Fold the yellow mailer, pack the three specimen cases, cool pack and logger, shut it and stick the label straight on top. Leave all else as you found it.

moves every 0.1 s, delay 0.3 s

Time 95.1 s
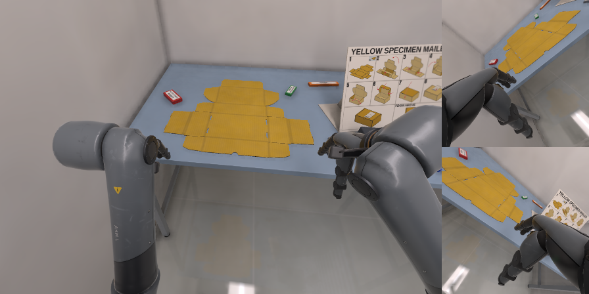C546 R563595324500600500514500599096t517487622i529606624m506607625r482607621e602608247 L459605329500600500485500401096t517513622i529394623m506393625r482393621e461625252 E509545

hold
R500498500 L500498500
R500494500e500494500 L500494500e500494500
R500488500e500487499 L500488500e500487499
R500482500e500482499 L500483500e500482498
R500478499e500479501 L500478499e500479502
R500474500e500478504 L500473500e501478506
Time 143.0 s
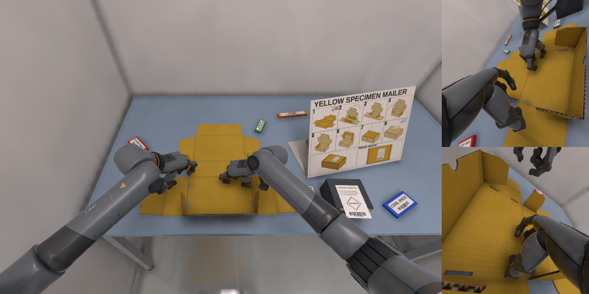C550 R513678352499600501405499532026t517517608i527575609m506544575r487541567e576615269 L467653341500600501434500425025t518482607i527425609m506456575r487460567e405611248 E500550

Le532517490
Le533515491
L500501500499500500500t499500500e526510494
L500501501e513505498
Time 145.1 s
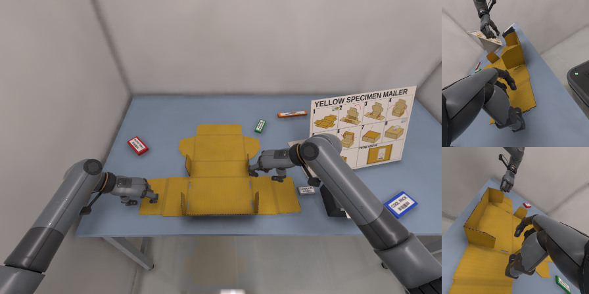C551 R544652339489599504405488529025t517518608i527576609m506544575r487541567e600610249 L434673328513599502403513481025t517482607i527425609m506456575r487460567e405613240 E500550

R536530492499489500500
R526539496499490500500
R515543498500494500500 L499501500
R506533498 L500506500
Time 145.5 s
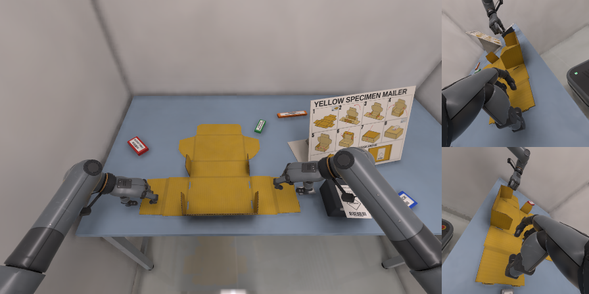C550 R559659334488599503404487523025t517518608i527576609m506544575r487541567e604607243 L433673328512599502403513481025t517482607i527425609m506456575r487460567e405613240 E500550

R502520499 L500511500
R500513500500500499500 L500513500
R500512500 L500513500
R500508500 L500509499
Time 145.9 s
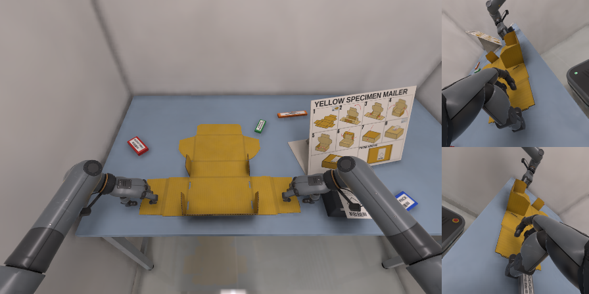C551 R565675332487599502402487515025t517518608i527576609m506544575r487541567e602609246 L433675328512599502403513481025t517482607i527425609m506456575r487460567e405613240 E500550

Lt500500501
hold
R500502500 L501503500
R499502500t500499501 Lt501501501
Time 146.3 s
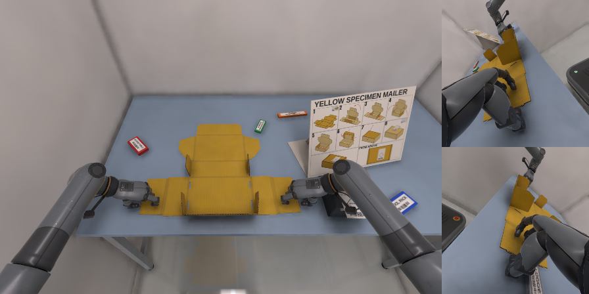C550 R565678333488599502402488515025t517518607i527576609m506544575r487541567e601609247 L433679329512599503403512481025t517482607i527425609m506456575r487460567e406613242 E500550

R497502499500498500500 L505503499500502500500
R494502498500496500500 L509502498500504500500t501501502
R492503497500495501500 L511502498500504499500
R491503498499496501500 L510502498500504499500
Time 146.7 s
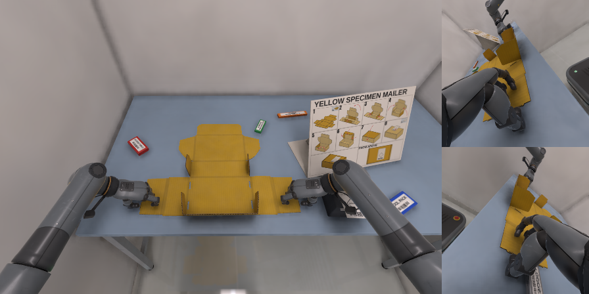C550 R565678333488599502402488514026t517517607i527576609m506544575r487541567e601609247 L434679329511599503402512482025t517482607i527425609m506456575r487460567e406613242 E500550

R491503498499497501500 L509503498
Rt501502500
Rt502503499 Lt501496499
Rt502504499 Lt501495499
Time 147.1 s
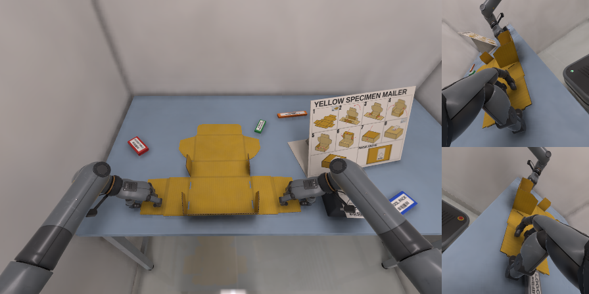C550 R564678332489599501401489509028t516515608i527576609m506544575r487541567e601609249 L436678328510599503401511487029t517486609i527425609m506456575r487460567e406613243 E500550

Rt502505499
R494503499 L507503499t502494499
R493499499t502506499 L507499499t502493499
R492495499 L508495500t502492498
R492493499t502508498 L508493500
R493492499 L507492499t501490497
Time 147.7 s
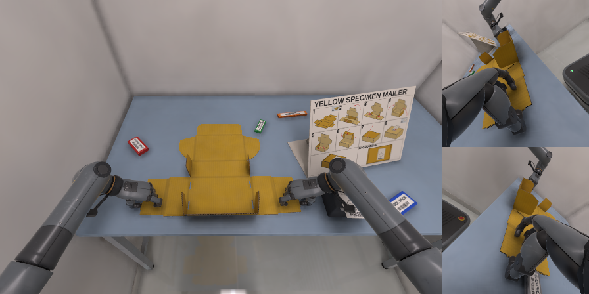C551 R564678332489599501401489509029t517514609i527576609m506544575r487541567e601609248 L436678328511599502401511487030t517487609i527425609m506456575r487460567e406613242 E500550

R493492499t502510497 L508492499t501489496
R492492499t502511496 L508493499
R491492500 L509493499t502489495
R490492500t501512495 L510492500t502489495
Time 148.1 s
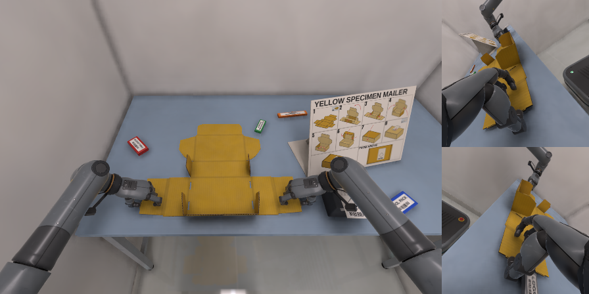C550 R563675332489599501401489508030t518513609i527576609m506544575r487541567e602608248 L436675328511599502401511487029t517486609i527425609m506456575r487460567e405613242 E500550

R489492499 L511492500t502489495
R488493499 L513493500
R487494500 L514494499
R485495500 L515495499
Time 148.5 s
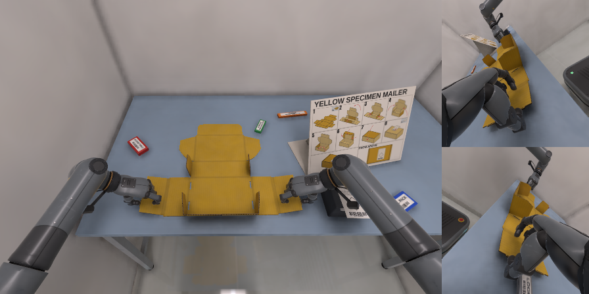C550 R563671332489599501401489509027t518517608i527576609m506544575r487541567e603608247 L437671328510599502401510487026t517482608i527425609m506456575r487460567e404613242 E500550

R484495500t500509497 L516495500
R483495499 L516495500
R483496500 L517497500499500497500
R483497500 L517498500t501495500
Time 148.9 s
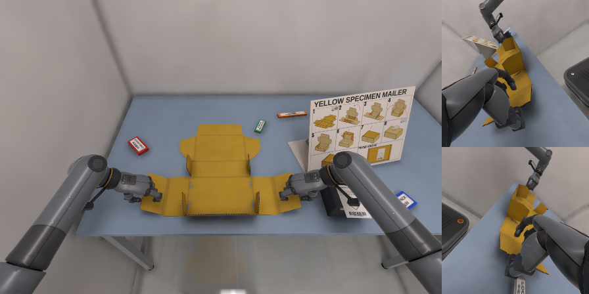C550 R561666332489599501401489508025t518519606i527576609m506544575r487541567e603607248 L439666329510599503401510488023t518480605i527425609m506456575r487460567e404612242 E500550

R482498500t500505499 L517499500t501497501
R483500500t500504501 L515501500t501499502
R488503500t499502502 L510503500t501500503
Rt499501503 Lt500501503
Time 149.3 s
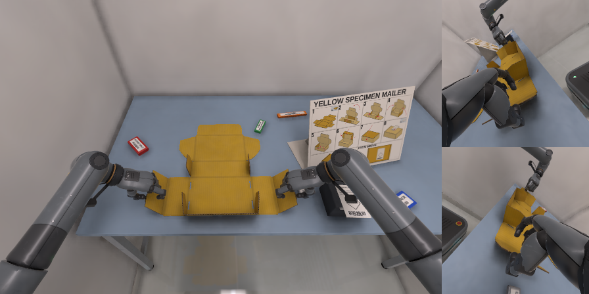C550 R556662332489599501401489508021t518522604i527576609m506544575r487541567e603607248 L444662329511599502401512488020t518477604i527425609m506456575r487460567e404612242 E500550

Rt499500503 Lt500502504
Rt499499504 Lt500502504
Rt499499504 Lt500503505
Rt499499504 Lt500503504
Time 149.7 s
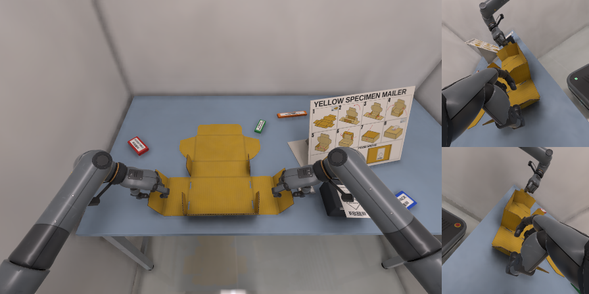C550 R555661332489599501401489508022t518522605i527576609m506544575r487541567e603607248 L445661329512599502401512488021t518478605i527425609m506456575r487460567e405613242 E500550

Rt499499504 Lt500502504
L504508500t500501503
Rt499500504
Lt501499502
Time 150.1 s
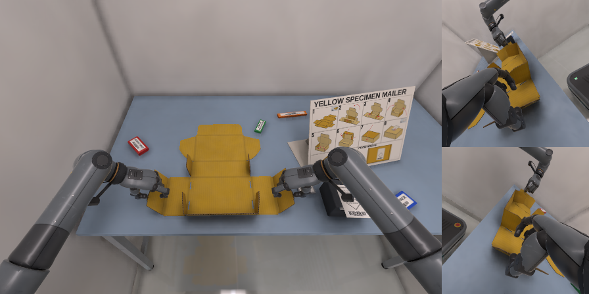C550 R555661332489599501401489508025t518518607i527576609m506544575r487541567e603607248 L445661329511599502401512488026t517483608i527425609m506456575r487460567e405613242 E500550

hold
Rt499504502 Lt501497501
Rt499506501 Lt501495501
Rt499507500
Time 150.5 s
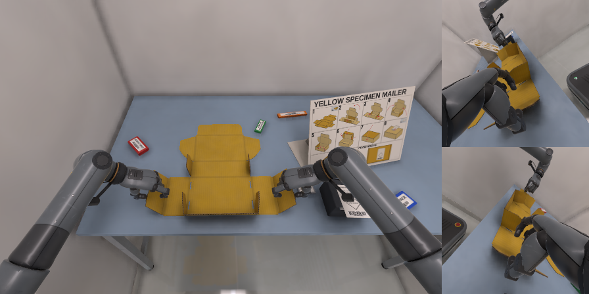C550 R555661332489599501401489508029t517514609i527576609m506544575r487541567e603607248 L445661329511599502401511488029t517486609i527425609m506456575r487460567e404613242 E500550

Rt499508500 Lt501494501
R499507502500505502500t499509500 L501507501499495498500t501493500
R507506504500518502500t500509500 L495506504499483498500
R515506506500527502500t500510500 L487506506500472498500t501492500
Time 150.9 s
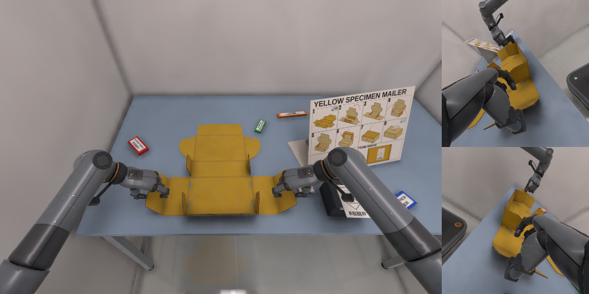C550 R555661332489599501401489508030t517514609i527576609m506544575r487541567e603607248 L445661329511599502401511488029t517486609i527425609m506456575r487460567e405613242 E500550

R520510506500526501500t500509499 L479510507501466499500
R524515506502524503500e491508476 L475515506502465497500
R526520505505526507500t500498499 L473520505505467493500t500501499
R523523503508525510500t501494500 L476524503508474491500t499504499
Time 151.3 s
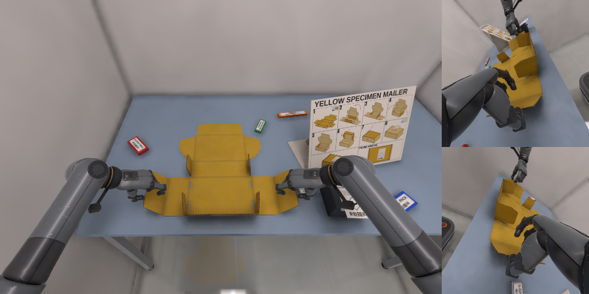C550 R561664333489599504408489539021t517522608i527576609m506544575r487541567e603609238 L439664330510599505412512454022t518479609i527425609m506456575r487460567e407615232 E500550

R513524500509514512500 L486525500511486490500e521507482
R504520499509504510500 L495521499511495491500
R501511500505501505500 L499512500
Ri500499500
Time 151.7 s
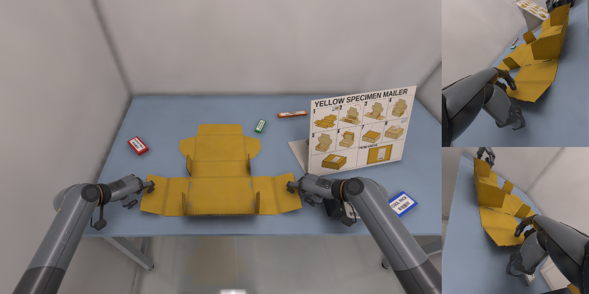C550 R569674336476595519428470562024t518519608i527575609m506544575r487541567e597613228 L431674333520595523437530428025t517481608i527425609m506456575r487460567e416618222 E500550

R499501501 L499500500
hold
hold
hold
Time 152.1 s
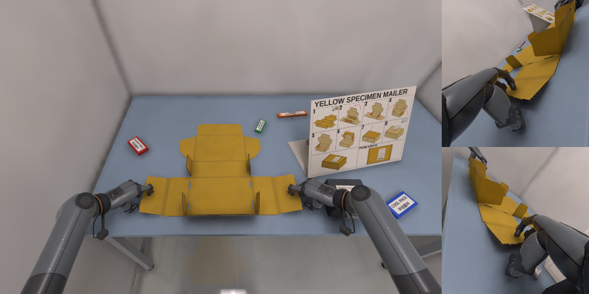C551 R569676336474594522429466562025t518518608i527575609m506544575r487541567e595614227 L431676333522594526438534429025t517482608i527425609m506456575r487460567e417619220 E500550

hold
L500500499
hold
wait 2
R485500500501499500500 L516500501
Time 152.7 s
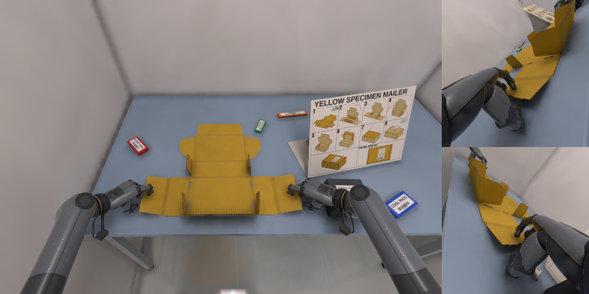C551 R569676336474594522429466562025t518518608i527575609m506544575r487541567e595614227 L431675332522594526438534429025t517482608i527425609m506456575r487460567e417619220 E500550

R472499501500498500500i500500499 L531498502500502500500
R473493502499495499500 L530493502499506501500
R481486503498492497500 L520486502498509502500
R483480503495490493500 L518480503495512505500
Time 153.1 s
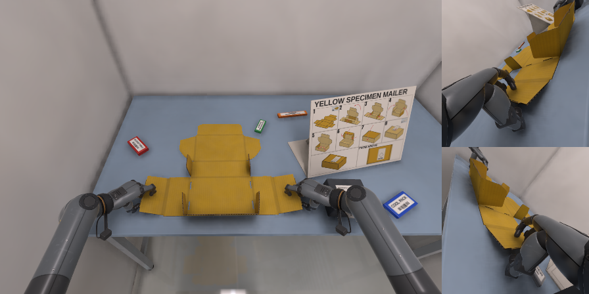C550 R562675336474594521428466560025t518518608i527574609m506544575r487541567e594615228 L439675333523594525436534430025t517482608i527425609m506456575r487460567e419619220 E500550

R481477503493488490500i500500501 L521477504492514509500t501500500
R477474504493485489500 L523474505492517511500
R474472504494483490500 L526472504493519509500
R473472503497482494500 L528472504496521506500
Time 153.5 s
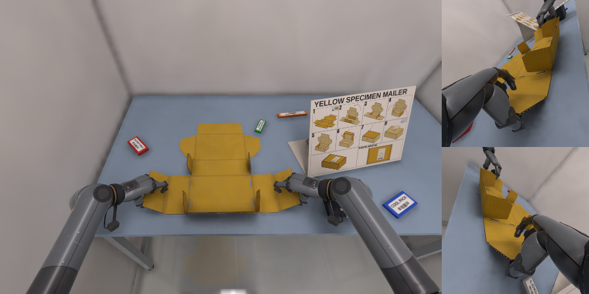C550 R554666337482598511415479549025t517518608i527575609m506544575r487541567e597613234 L447666334516598513421521442025t517482608i527425609m506456575r487460567e415618226 E500550

R473474502499482498500t500500499 L528474502498522502500
R473479500499482500500r500499500 L527478499499521500500
R474483498500483501500 L526483497500519499500
R475485497500486501500t501502499 L525485497500516499500e505499520
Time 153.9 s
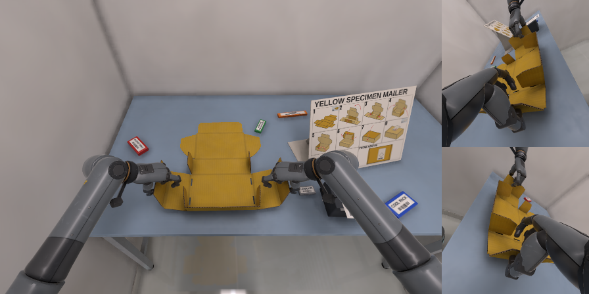C551 R544656337489599504405488528026t517517608i527575609m506544575r487541567e600610247 L457656334511599505407512465027t517484608i527425609m506456575r487460567e410616241 E500550

R476486497499491501500 L524486498499511499500t501498499
R476489498499495501500 L524489499499506500500
R477492499t501503499 L523492500500502500500t501498499
R479494500 L521494500
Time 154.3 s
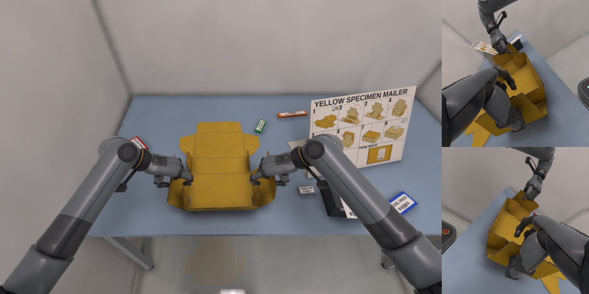C551 R534649336488599501401488508026t517516608i527575609m506544575r487540567e598609255 L467649333512599502401512488026t517483608i527425609m506456575r487460567e411615250 E500550

R486495501 L514496500500499499500
R510499501500502501500 L488500500500498499500t500498499
R535503501500504501500 L463504500500495500500
R544510501500512500500t500503499r500500499 L455510501500486500500
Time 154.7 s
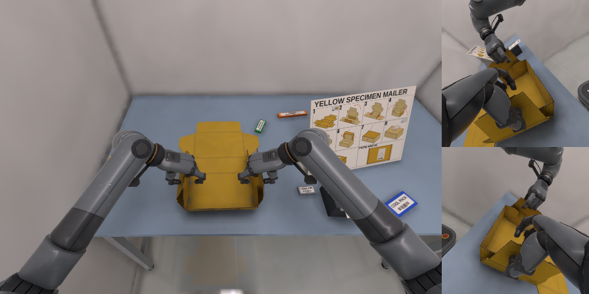C551 R525646336488599501401488506026t517517608i527575609m506544575r487540567e595610258 L476646333512599502401512489026t518483608i527425609m506456575r487460567e413615253 E500550

R541516502500520500500t500502499e507503469 L459516503500477500500
R539520501500524500500t499500500e503506465 L462520501500474500500
R538520499500525499500t500498501e502505465 L464519499500473500500
R539514497500525499500e502502465 L464514497500473500500
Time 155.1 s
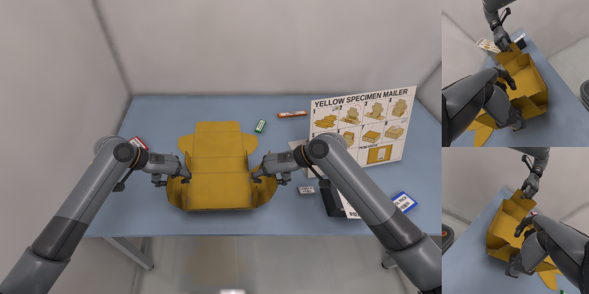C551 R541650337488599503404487523023t518520607i527575609m506544575r487540566e600609249 L459650334512599504405512470025t518482607i527425609m506456575r487460567e409615243 E500550

R537504496501523500500e501500468 L464506496501474500500e510504467
R526488497501515499500 L472490497501481501500t499501501
R510471499500506499500 L485474498500489501500
R494460502500498500500 L502460501500500500500
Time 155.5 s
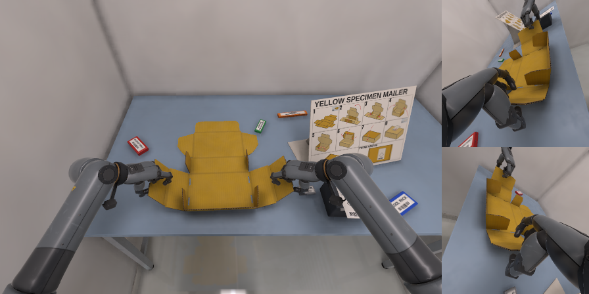C551 R558656336489599507418487556025t517518608i527575609m506544575r487540566e601610234 L444656333510599508424513436024t518481607i527425609m506456575r487460567e411617228 E500550

R485460503500493500500 L514457503500508500500
R489474502 L513471503500507500500
R496491500499498500500
L501499499500501500500
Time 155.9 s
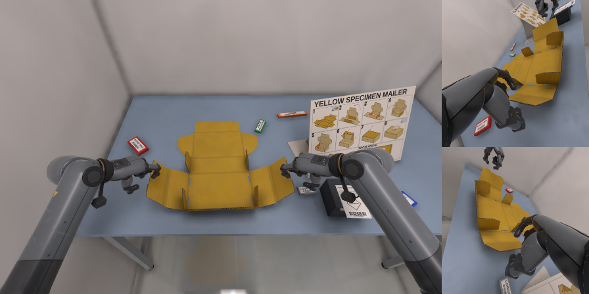C550 R558641336490599508418487556025t518518608i526575609m506544575r487540566e604608236 L443641333509599509426513433025t517482608i527425609m506456575r487460567e409616229 E500550

hold
hold
Lt500502503i500497505m500500504r500500501
Lt500509511i501487513m500497520r500501513
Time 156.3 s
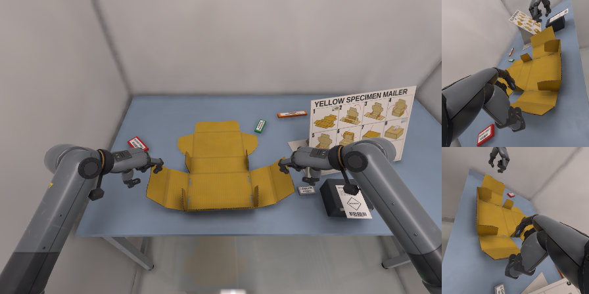C550 R557639336490599506417488555025t518518608i526575609m506544575r487540566e605607237 L444639333509599509425513436025t517482608i527425609m506456575r487460567e408615231 E500550

Lt500521515i502476514m500476541r500489539
Lt500525510i502475507m500445542r497453552
Lt500520503m500448527r495436538
Lm500466507r496454515
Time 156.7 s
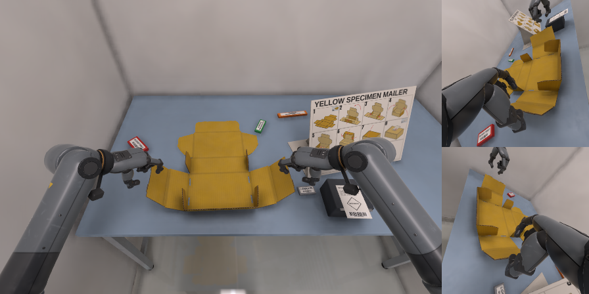C551 R557639336490599506417488555025t518518608i526575609m506544575r487540566e605607237 L444639333509599509425512436045t517492619i528409623m506452599r487461585e408615231 E500550

Lt500505499m500483500r498479499
Lr499489497
Lr499492498
hold
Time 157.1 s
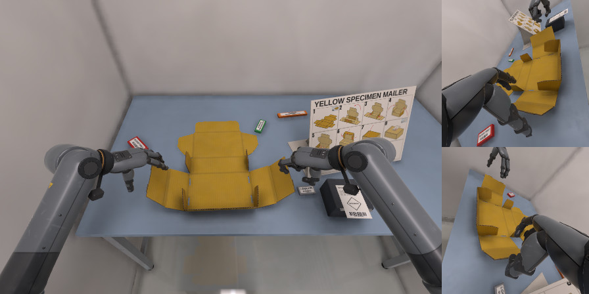C551 R557639336490599506417488555025t518518608i526575609m506544575r487540566e605607237 L444639333509599509425513436096t517512622i529394623m506398625r483401623e408615231 E500550

Rt500498503i500504505m500500504r500500501
Rt499491511i501513513m500503520r500498513
Rt499479515i502524514m500524541r500511539
Rt500475510i502525507m500555543r497546552
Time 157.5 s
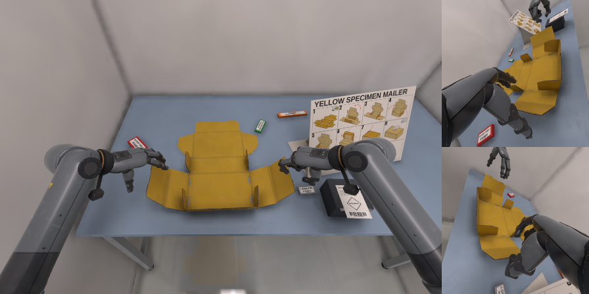C551 R557639336490599506417488555026t517517608i527576611m506543576r487540566e605607237 L444639333509599509425513436096t516513622i529394623m506393625r482393621e408615231 E500550

Rt501480503m500552527r495564538
Rm500534507r495553514
Rt500495499m500517500
Rr499509498
